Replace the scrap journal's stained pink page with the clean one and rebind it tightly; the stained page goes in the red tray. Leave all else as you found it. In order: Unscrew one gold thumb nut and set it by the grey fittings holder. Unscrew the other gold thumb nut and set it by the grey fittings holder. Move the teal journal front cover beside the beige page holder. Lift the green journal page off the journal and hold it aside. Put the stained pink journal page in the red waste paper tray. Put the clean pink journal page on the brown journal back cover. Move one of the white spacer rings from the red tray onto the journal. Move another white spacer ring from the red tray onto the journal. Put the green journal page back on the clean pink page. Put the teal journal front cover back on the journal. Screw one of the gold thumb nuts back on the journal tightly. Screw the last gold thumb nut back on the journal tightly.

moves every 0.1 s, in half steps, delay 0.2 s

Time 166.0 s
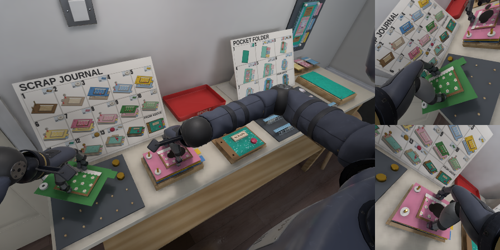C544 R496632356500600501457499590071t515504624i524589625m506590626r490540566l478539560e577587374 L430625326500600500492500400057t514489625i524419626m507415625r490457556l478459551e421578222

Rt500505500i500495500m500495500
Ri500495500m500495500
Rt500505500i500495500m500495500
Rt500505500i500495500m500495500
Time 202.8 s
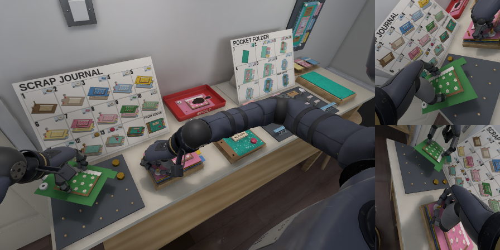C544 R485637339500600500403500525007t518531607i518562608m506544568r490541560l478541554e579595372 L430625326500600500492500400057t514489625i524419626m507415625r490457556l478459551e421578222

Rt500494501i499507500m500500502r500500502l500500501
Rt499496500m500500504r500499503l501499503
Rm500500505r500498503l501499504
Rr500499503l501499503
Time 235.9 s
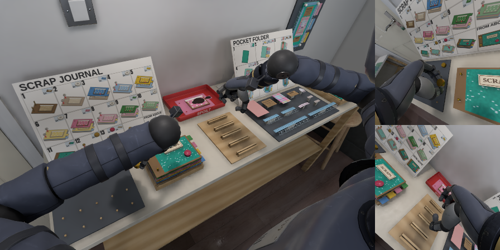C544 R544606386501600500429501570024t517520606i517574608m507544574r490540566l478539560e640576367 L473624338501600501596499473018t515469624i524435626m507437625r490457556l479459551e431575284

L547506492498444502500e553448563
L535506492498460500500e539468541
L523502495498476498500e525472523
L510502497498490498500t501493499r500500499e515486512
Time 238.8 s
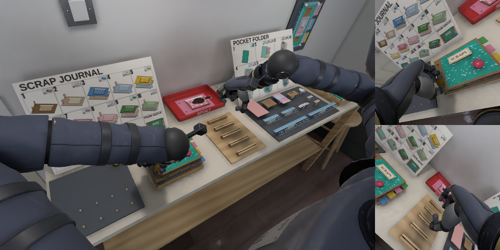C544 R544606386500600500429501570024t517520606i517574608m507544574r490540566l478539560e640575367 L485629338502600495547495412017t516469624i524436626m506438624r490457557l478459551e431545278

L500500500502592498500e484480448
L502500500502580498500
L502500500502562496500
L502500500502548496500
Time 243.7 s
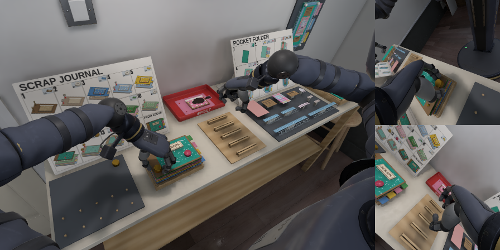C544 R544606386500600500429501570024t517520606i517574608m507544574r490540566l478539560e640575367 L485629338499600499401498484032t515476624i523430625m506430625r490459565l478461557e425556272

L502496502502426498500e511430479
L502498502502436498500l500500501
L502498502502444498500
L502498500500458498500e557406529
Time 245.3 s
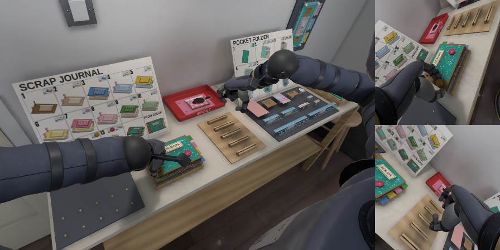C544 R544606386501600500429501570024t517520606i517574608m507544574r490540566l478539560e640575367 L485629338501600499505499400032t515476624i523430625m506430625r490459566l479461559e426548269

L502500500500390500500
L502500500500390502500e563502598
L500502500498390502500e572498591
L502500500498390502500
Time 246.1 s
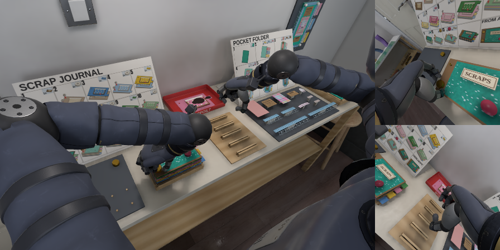C544 R544606386501600500429501570024t517520606i517574608m507544574r490540566l478539560e640575367 L485629338500600500600500508032t515476624i523430625m506430625r490459566l479461559e448550301

L500500498
hold
Lt500497500i500504500m500504500
hold
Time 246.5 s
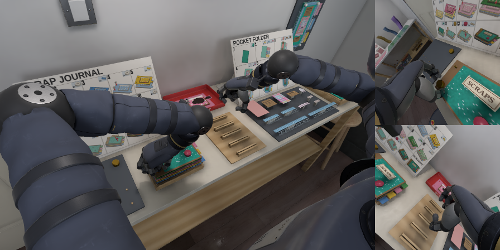C544 R544606386501600500429501570024t517520606i517574608m507544574r490540566l478539560e640575367 L485629338500600500598500519032t515476624i523430625m506430625r490459566l479461559e451548303

Lt500497500i500505500m500504500
Lt500497500i500505500m500504500
Lm500504500
L500500500500498500500t500501500i501500500m500499500
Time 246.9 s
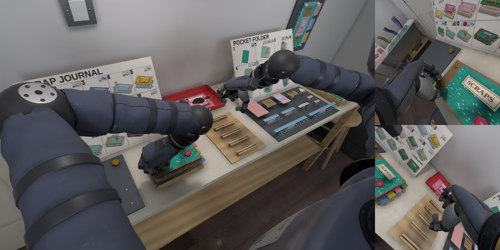C544 R544606386500600500429501570024t517520606i517574608m507544574r490540566l478539560e640575367 L485629338500600500598500519024t515473624i523435625m506435625r490459566l479461559e451548303

Lt500496499i500501499m500500499r500500499l500500499
Lt501491498i499503499m500503499r500500497l501500497
L498500498500508500500t501486497i499507498m500507498
L498500498500544498500r500500497
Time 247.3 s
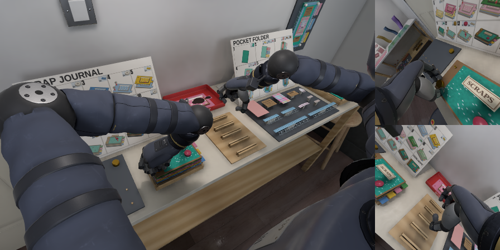C544 R544606386500600500429501570024t517520606i517574608m507544574r490540566l478539560e640575367 L485629338500600500598500519021t515472624i524437625m506436624r490459565l479461558e451548303

L498500500500582498500r500500497l501500497e474474469
L498500500500600500500t500487497
L498500500500604500500r500500497e458474447
L500500500500606500500r500500497l500500498
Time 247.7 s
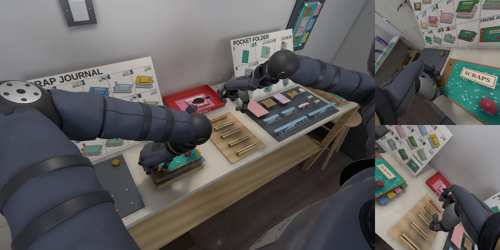C544 R544606386500600500429501570024t517520606i517574608m507544574r490540566l478539560e640575367 L485629338500600500595499470018t516471624i524438625m506438624r490459561l480461555e446544297

L500500500502606500500e443484423
L498500500502606498500r500499497l500499498
L500500500500606498500e447494409
L500500498500606500500
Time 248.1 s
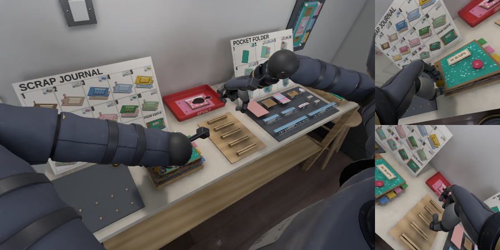C544 R544606386500600500429500570024t517520606i517574608m507544574r490540566l478539560e640575367 L485629338500600499547499412018t516471624i524438625m506438624r490459558l479461553e434541282

L500502498500600500500e478476435
L500500500502574498500i499507498m500505498r499499499l500499499
L500500500500546498500
L500502500500530498500t500491497m500505498
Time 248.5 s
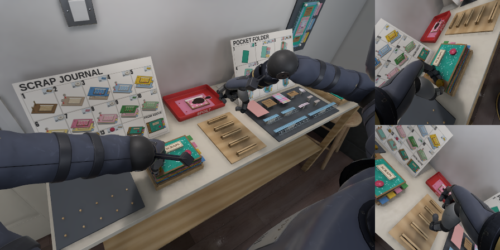C544 R544606386500600500429501570024t517520606i517574608m507544574r490540566l478539560e640575367 L485629338499600500480500402018t515470624i524437625m506437625r490458557l479460552e430537269

L500500500500528498500t500493498i499505499m500504499r500499499l500499500
L500500500500528498500i499505499
L500500498500528500500
L500502498500526500500e523472513
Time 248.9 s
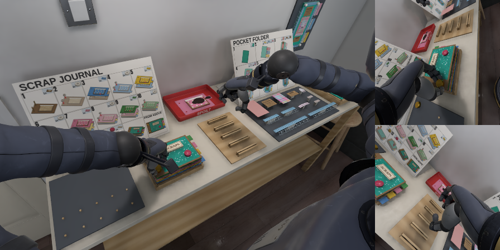C544 R544606386501600500429501570024t517520606i517574608m507544574r490540566l478539560e640575367 L485629338500600500459500409018t515470624i524437625m506437625r490457556l478458551e433531269

L498502500500526500500e502500502
L498500500500526500500e483524492
L500500500500526500500t501490497i499506498m500505498
L500502500500526500500t500492498m500504498
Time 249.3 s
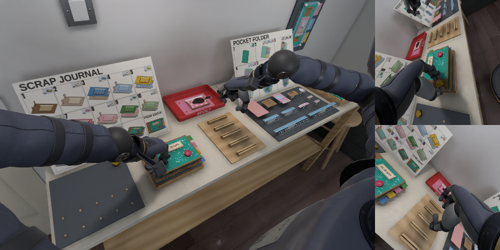C544 R544606386500600500429501570024t517520606i517574608m507544574r490540566l478539560e640575367 L485629338500600500442500419018t515471624i524437625m506437625r490457556l478458551e434529270

L500500500500526500500i499505499m500503499
L500500498500526500500e470564482
L500500498500526500500
L498500500500524500500e481554492
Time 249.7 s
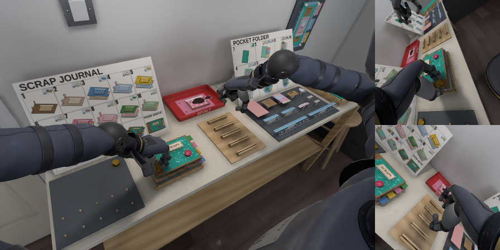C544 R544606386500600500429501570024t517520606i517574608m507544574r490540566l478539560e640575367 L485629338500600500428500431019t516471624i524437625m506437625r490457556l478458551e426543266

L500502500500530500500e484562498
L500502498500556500500
L498502498500582500500
L498502500500598500500t501491498i499506498m500505498
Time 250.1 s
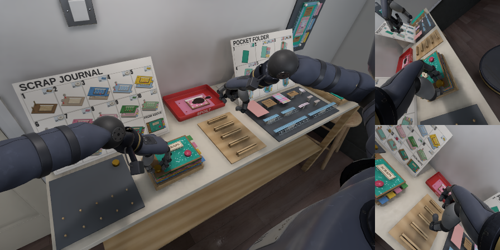C544 R544606386500600500429501570024t517520606i517574608m507544574r490540566l478539560e640575367 L485629338500600500412499453019t515470624i524437626m506437625r490457556l478458551e423555266

L500502500500604500500t501490497i499507497m500506497
L500502500500606500500t501489497i499508497m500507497e539520581
L500500498500606500500
L498500498498606500500i499507498m500506498e552506583
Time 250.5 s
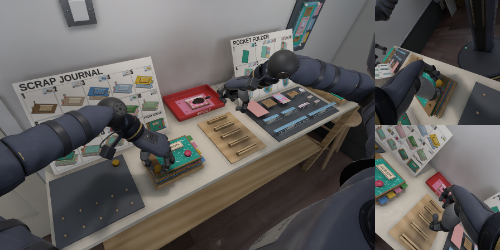C544 R544606386501600500429501571024t517520606i517574608m507544574r490540566l478539560e640575367 L485629338500600500403500525018t515470624i524438625m506437625r490457556l478458551e428564279

L498500500498606500500t501493498i499504499m500503499e555494575
L498500498500606502500e556482567
L498500498502606502500
L498500500500606502500e549490548
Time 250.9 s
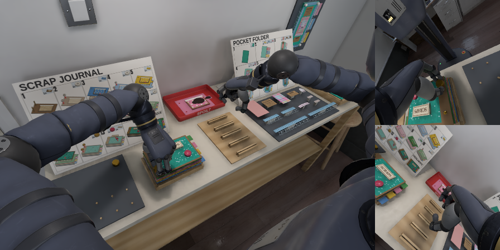C544 R544606386501600500429501570024t517520606i517574608m507544574r490540566l478539560e640575367 L485629338501600500449500586019t515471624i524438625m506437625r490457556l478458551e439563295

L498500500500604500500
L498500500500604500500e535480528
L498500500500600500500
L498500500500566502500
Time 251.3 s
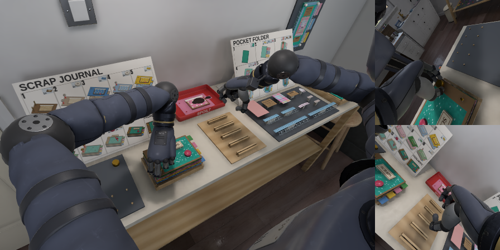C544 R544606386500600500429501570024t517520606i517574608m507544574r490540566l478539560e640575367 L485629338501600500524500597019t515471624i524438625m506437625r490457556l478458551e448561303

L500500500500526502500t501489497i499505498m500505498
Lt501491498i499504499m500504499
Lt501489498i499505499
L498500500500496500500t501491498i499504499
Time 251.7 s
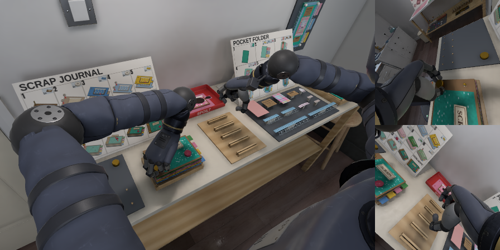C544 R544606386500600500429501570024t517520606i517574608m507544574r490540566l478539560e640575367 L485629338500600500552500585018t516471624i524438625m506438625r490457556l478458551e450559305

L498500500500486500500t500496499i500502499m500501499
L498500500500472500500t500501500i500499500m500499500
L498502498500440498500t500502500i500498500m500498500e491496493
L500502498500408498500t501503500i500496500m500497500e484488486
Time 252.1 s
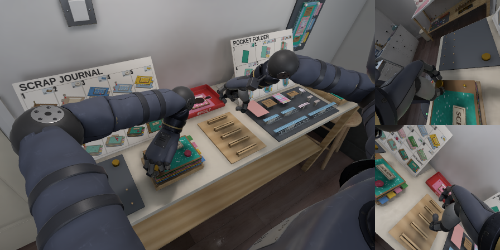C544 R544606386500600500429501570024t517520606i517574608m507544574r490540566l478539560e640575367 L485629338500600500543500590020t515472624i524438625m506437625r490457556l478458551e449560304

L500500500500392500500t501503500i500496500m500496500e471496474
L500500500500388500500i500496500m500496500r500500501
L500500500500388498500t500501500i500497500m500496500r500502503l500501501
L500498498500388498500i500497500r500502506l501502505
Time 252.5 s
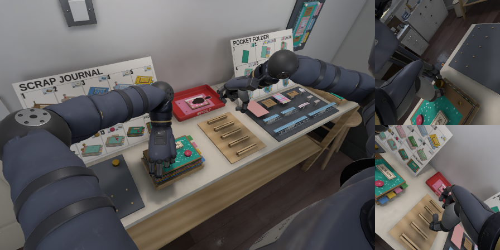C544 R544606386500600500429501570024t517520606i517574608m507544574r490540566l478539560e640575367 L485629338499600500472500596028t516476624i524433625m506433625r490457556l478458551e444560299

L500498498500388498500r500501504l500501504e440502426
L502498498500388498500r500500503l500501503
L502498500500388500500t499501500r500500502l501502503e448488415
L502500500500388500500
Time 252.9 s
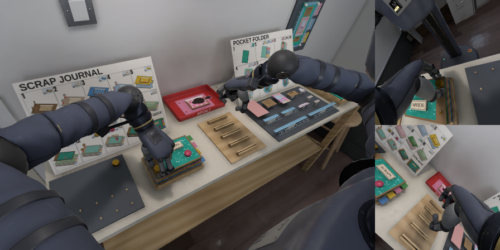C544 R544606386500600500429501570024t517520606i517574608m507544574r490540566l478539560e640575367 L485629338499600500411500545031t516476624i524431625m506430625r490459561l478460555e432561285

L500500500502388498500r500500502l501501503e465468419
L500500498502390498500r500500502
L502498498502408498500r500500502
L504498498502430498500r500500502l500499501e503442474
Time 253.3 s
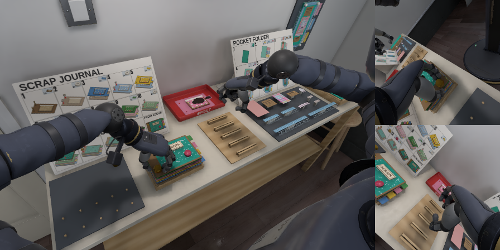C544 R544606386500600500429501570024t517520606i517574608m507544574r490540566l478539560e640575367 L485629338499600499406499466031t515477624i524431625m506430625r490459564l479462558e424555269

L502500500500442500500
L502500502500446500500e535410514
L502498500500454500500
L500498498500466500500r500501500e546424524
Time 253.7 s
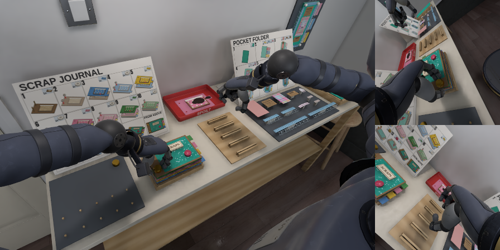C544 R544606386501600500429501570024t517520606i517574608m507544574r490540566l478539560e640575367 L485629338500600500432500427031t515477624i524431625m506430625r490459566l479461559e428540267

L500500498500472500500
L500500498500472498500
L500500500500472498500
L496500502500472500500e466556480
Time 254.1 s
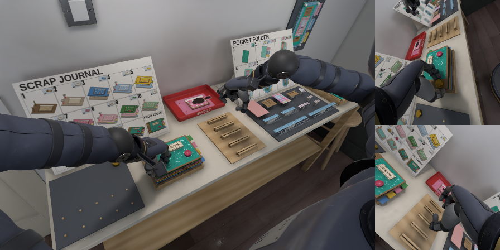C544 R544606386500600500429501570024t517520606i517574608m507544574r490540566l478539560e640575367 L486629338500600500450500413031t515477624i524431625m506430625r490460566l479461559e433531269

L498500502500472502500e472554484
L500500500500470500500e475554487
L502500500500450500500e480566500
L500500500500424502500
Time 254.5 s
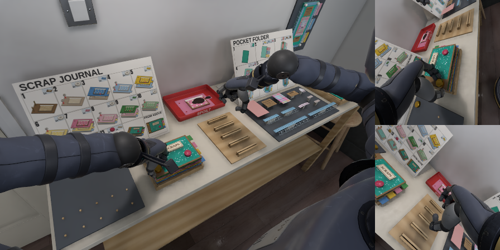C544 R544606386500600500429501570024t517520606i517574608m507544574r490540566l478539560e640575367 L485629338500600500470500405031t515477624i524431625m506430625r490460566l479461559e426543265

L498500500500404500500
L500498502500394500500
L502500502500390502500e546512600
L502500500500390502500e562502604
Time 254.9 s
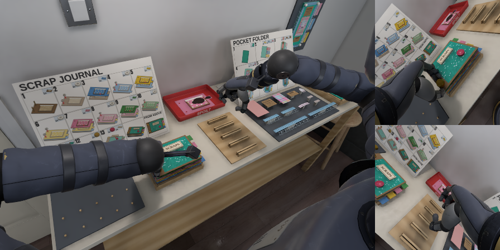C544 R544606386501600500429501570024t517520606i517574608m507544574r490540566l478539560e640575367 L485629338501600500534499406031t515477624i524431625m506430625r490460566l479461559e428552275

L502502498500390502500e567500597
L502502498498390502500
L502500500496388502500e566498572
L500502498496388502500e567468558
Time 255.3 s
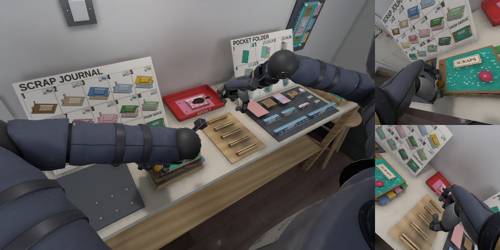C544 R544606386501600500429501571024t517520606i517574608m507544574r490540566l478539560e640575367 L485629338501600501592500460031t515477624i524431625m506430625r490460566l479461559e440554294

L502500500498414502500
L502498500500456502500
hold
hold
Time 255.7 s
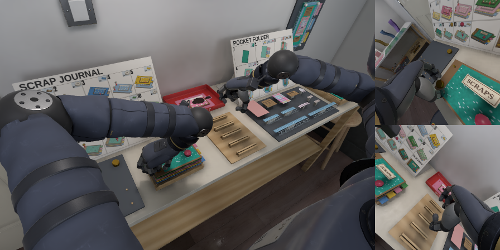C544 R544606386500600500429501570024t517520606i517574608m507544574r490540566l478539560e640575367 L485629338500600500598500519031t515477624i524431625m506430625r490460566l479461559e449551302

hold
hold
hold
Lt500495500i500503500m500504500
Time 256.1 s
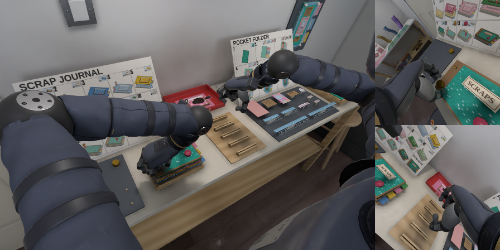C544 R544606386500600500429501570024t517520606i517574608m507544574r490540566l478539560e640575367 L485629338500600500598500519031t515477624i524431625m506430625r490460566l479461559e449551303

hold
Li500504500m500504500
Lt500501500i500504500m500504500
Lm500504500
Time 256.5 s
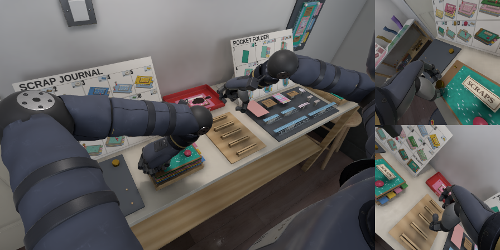C544 R544606386500600500429501570024t517520606i517574608m507544574r490540566l478539560e640575367 L485629338500600500598500519025t515473624i524434625m506434625r490460566l479461559e449551303

Lt500499500i500499500m500499500
Lt501493499i499500500m500501500
Lt501488497i499503499m500503498r500500497l500500498
Lt501485496i499506499m499506498
Lr500500497l501500497
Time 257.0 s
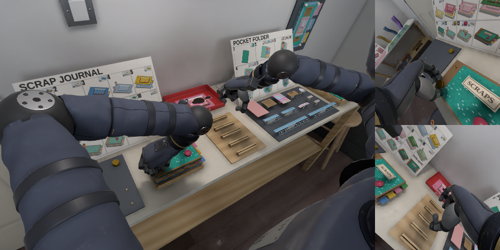C544 R544606386500600500429501570024t517520606i517574608m507544574r490540566l478539560e640575367 L485629338500600500598500519022t515473624i523435625m506436625r490460566l479461559e449551303

L498500500500524500500t501487497i500505499r500500497e497486494
L498500500500564498500r500500497l501499498
L498498498500594498500r500500497l500500498
L498498498500604500500m501505498r500500497l500500498e460472451
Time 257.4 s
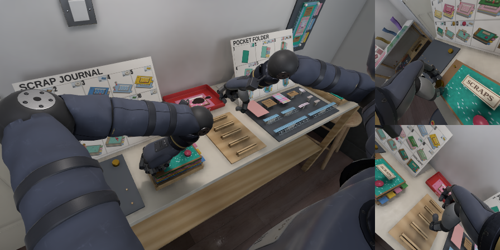C544 R544606386500600500429501570024t517520606i517574608m507544574r490540566l478539560e640575367 L485629338500600500600500506018t515470624i523438625m505438624r490460562l479461556e448549301

L498500500500606500500l500500498
L498500500500606500500e443478425
L498498500502606500500t499487496r500499498l500499498
L500498500502608500500e445492409
